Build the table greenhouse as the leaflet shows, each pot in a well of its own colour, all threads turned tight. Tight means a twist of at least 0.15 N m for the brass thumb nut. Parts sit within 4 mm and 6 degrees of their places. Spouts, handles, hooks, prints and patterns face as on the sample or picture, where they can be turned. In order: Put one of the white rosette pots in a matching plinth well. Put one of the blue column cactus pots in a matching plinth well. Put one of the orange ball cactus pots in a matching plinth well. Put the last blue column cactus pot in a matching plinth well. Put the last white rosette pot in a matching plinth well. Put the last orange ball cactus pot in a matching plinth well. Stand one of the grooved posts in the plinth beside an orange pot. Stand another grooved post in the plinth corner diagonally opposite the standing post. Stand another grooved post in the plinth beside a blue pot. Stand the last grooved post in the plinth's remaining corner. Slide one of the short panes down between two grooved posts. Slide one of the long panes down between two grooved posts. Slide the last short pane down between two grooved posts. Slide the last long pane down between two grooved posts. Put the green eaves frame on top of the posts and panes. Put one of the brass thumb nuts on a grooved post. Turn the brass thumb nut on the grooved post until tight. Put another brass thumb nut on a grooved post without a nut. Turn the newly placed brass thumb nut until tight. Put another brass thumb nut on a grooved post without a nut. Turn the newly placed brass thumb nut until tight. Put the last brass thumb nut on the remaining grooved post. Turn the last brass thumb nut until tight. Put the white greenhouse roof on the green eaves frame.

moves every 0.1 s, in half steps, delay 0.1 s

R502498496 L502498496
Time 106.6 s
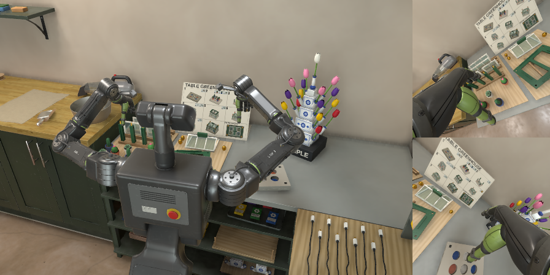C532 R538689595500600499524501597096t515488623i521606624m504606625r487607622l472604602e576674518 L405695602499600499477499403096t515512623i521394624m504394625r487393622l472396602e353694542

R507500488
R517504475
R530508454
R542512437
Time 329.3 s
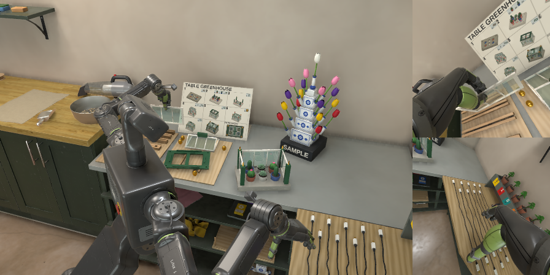C532 R557705417500600500590500545096t515488623i521606624m504606625r487607622l472604602e491685353 L446716666500600503476503403000t515461624i524447625m507447625r491459557l479460552e382689596

L585480432500494500500
L584482429500494500500
L583482429500496500500r500499499l500499499
L585480428500496500500
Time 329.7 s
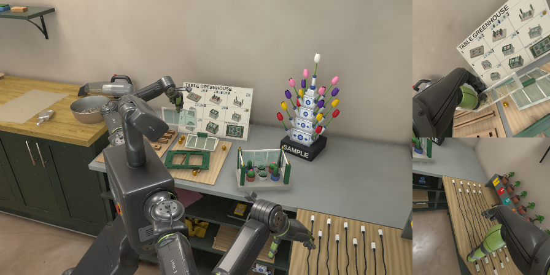C532 R558705417499600500590501545096t515488623i521606624m504606625r487607622l472604602e491685353 L464712651500600504480504402000t515461624i524447625m507447625r490458556l478458551e390685600

L583480429500494500500
L583482429500494500500e563462516
L583482429500496500500
L581478428501496498500
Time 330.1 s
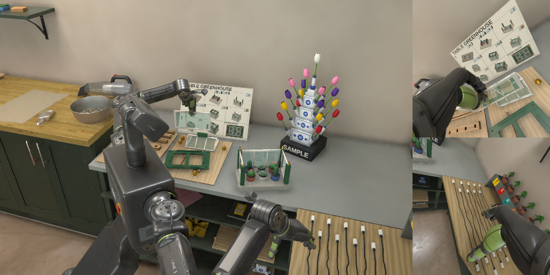C532 R558705417499600500590501545096t515488623i521606624m504606625r487607622l472604602e491685353 L482708635500600505484505401000t515461624i524447625m507447625r490458556l478458551e403678604

L581482426500494500500
L581480428500494500500
L581482426500496500500e591460495
L581482426500496500500e592462489
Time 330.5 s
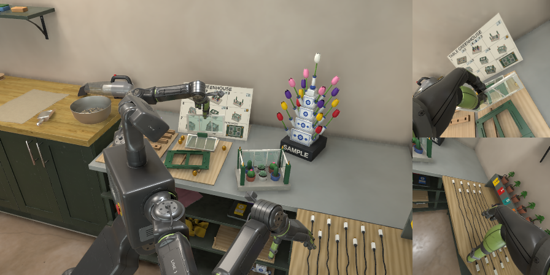C532 R558705417499600500590501544096t515488623i521606624m504606625r487607622l472604602e491685353 L498705622500600505488505401000t515461624i524447625m507447625r490458556l478458551e417673605

L579480427500494500500e595464482
L579482427e596464473
L580482425501496498500e592452463
L578482424501496498500e587440450
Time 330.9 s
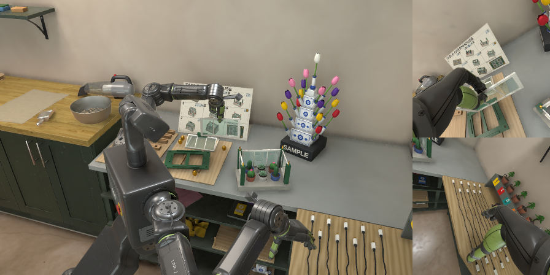C532 R558705417499600500590501544096t515488623i521606624m504606625r487607622l472604602e491685353 L515702606500600505491505401000t515461624i524447625m507447625r490458556l478458551e438665601

L575480425501494498500e583434438
L575478425500494500500e585450432
L577478426500496500500e586460426
L574482427500496500500e582474424
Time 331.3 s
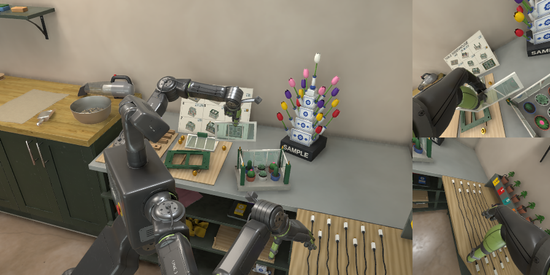C532 R558705417499600500590501544096t515488623i521606624m504606625r487607622l472604602e491685353 L533698589499600506496506400000t515461624i524447625m507447625r490458556l478458551e457652588

L575480425501496498500e582486420
L573484427501496498500
L573490425503494499500
L573498427
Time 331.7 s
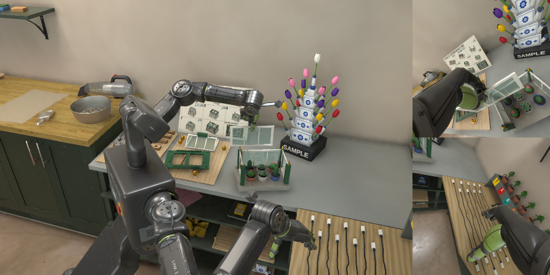C532 R558705417499600500590501544096t515488623i521606624m504606625r487607622l472604602e491685353 L552694571499600508500508400000t515461624i524447625m507447625r490458556l478458551e479650566

L565514434500496500500
L553530447501496498500e556552430
L533540468e541554461
L512540488e524542490
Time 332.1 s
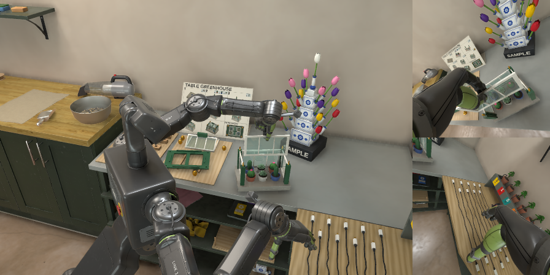C532 R558705417499600500590501544096t515488623i521606624m504606625r487607622l472604602e491685353 L564700559499600508503508400000t515461624i524447625m507447625r490458556l478458551e491660551

L500522500
L497506503
hold
hold
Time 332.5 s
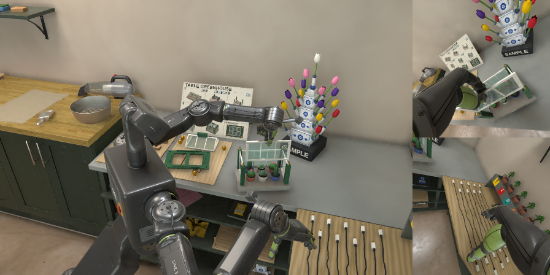C532 R558705417499600500590501545096t515488623i521606624m504606625r487607622l472604602e491685353 L565704559500600508503508400000t515461624i524447625m507447625r490458556l478458551e492662552

L498496499500498500500t502488496i499506498m499507497r500499500
hold
L495502502497498501500
L491510507497498503500
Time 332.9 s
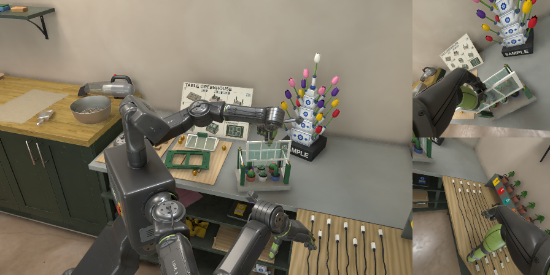C532 R558705417499600500590501544096t515488623i521606624m504606625r487607622l472604602e491685353 L565704559499600508504508400000t516462624i524447626m506447626r490457556l478458551e492663551

L490516509497496503500
L493520506
L497520501
L497518501
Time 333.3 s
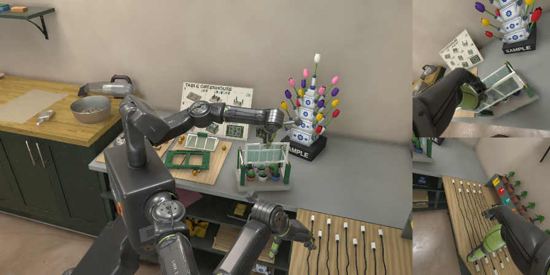C532 R558705417499600500590501545096t515488623i521606624m504606625r487607622l472604602e491685353 L564708560498600506505506400000t516462624i524447626m506447626r490457556l478458551e492664553

L496518500
L497520501
L497514501
L497506501
